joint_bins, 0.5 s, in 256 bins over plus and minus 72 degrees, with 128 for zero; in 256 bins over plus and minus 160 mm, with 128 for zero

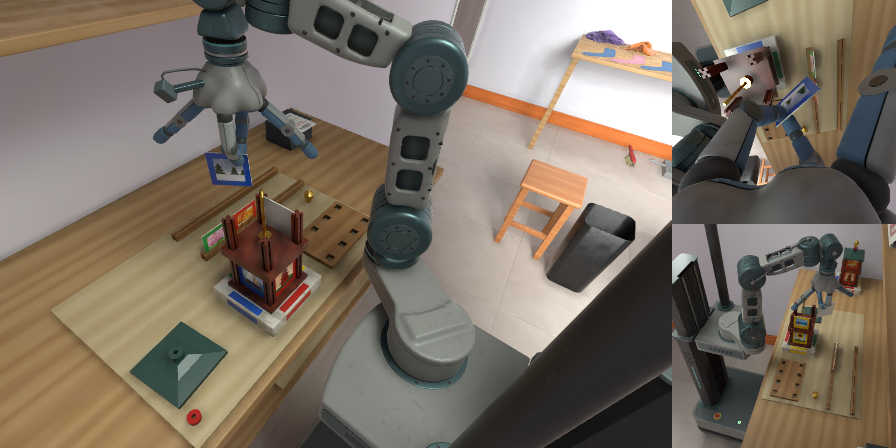R joints 33 -60 -4 86 -2 98 83, 465 40 305, 1 0 -100, 57 -82 0, 0, tips 0 -8 157, 129 0 133, 0 9 157, -126 0 136. Torso joints 576. Base. Camera 31 381 655, 40 -61 -68, -80 -60 8

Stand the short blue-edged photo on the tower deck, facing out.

110 118 107 145 126 132 199 0 128 128 128 128 128 128 128 128 128 128 128 128 128 128 128 128
